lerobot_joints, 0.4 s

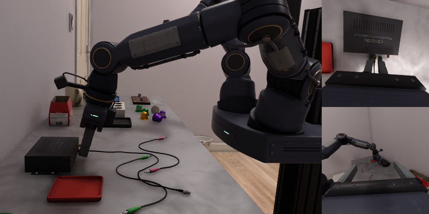R joints 26 8 6 128 78 70 38, 397 -120 1074, 40 91 -7, 92 -40 1, 110. L joints 37 56 49 80 116 -56 27, 606 271 824, 24 -12 -96, 0 -99 12, 14. Torso joints 468. Camera 537 958 1058, -15 -97 -18, -99 14 6
{"right_j1.pos": 25.8, "right_j2.pos": 7.9, "right_j3.pos": 5.9, "right_j4.pos": 128.5, "right_j5.pos": 77.5, "right_j6.pos": 69.7, "right_j7.pos": 38.0, "right_grip.pos": 100, "left_j1.pos": 37.3, "left_j2.pos": 56.1, "left_j3.pos": 49.0, "left_j4.pos": 79.6, "left_j5.pos": 115.8, "left_j6.pos": -56.0, "left_j7.pos": 26.5, "left_grip.pos": 13, "t1.pos": 467.8}

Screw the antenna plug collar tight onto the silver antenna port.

{"right_j1.pos": 25.8, "right_j2.pos": 7.9, "right_j3.pos": 5.9, "right_j4.pos": 128.5, "right_j5.pos": 77.6, "right_j6.pos": 69.6, "right_j7.pos": 38.0, "right_grip.pos": 100, "left_j1.pos": 55.1, "left_j2.pos": 74.1, "left_j3.pos": 69.5, "left_j4.pos": 65.3, "left_j5.pos": 142.9, "left_j6.pos": -63.4, "left_j7.pos": -1.4, "left_grip.pos": 13, "t1.pos": 467.9}
